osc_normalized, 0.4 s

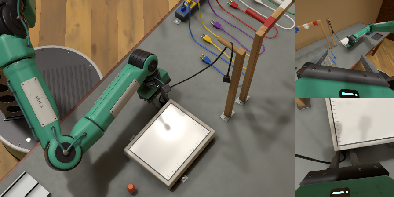R 505 -398 24, 22 -26 -94, -75 -66 0, 32. L 522 13 420, 5 -91 -41, -97 5 -24, 110. Camera 419 -1141 1525, 2 46 -89, 99 -15 -5

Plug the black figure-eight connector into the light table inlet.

[-0.031, 0.028, 0.114, 0.000, 0.000, 0.000, 0.37, 0.004, -0.003, 0.000, 0.000, 0.000, 0.000, -1.00]
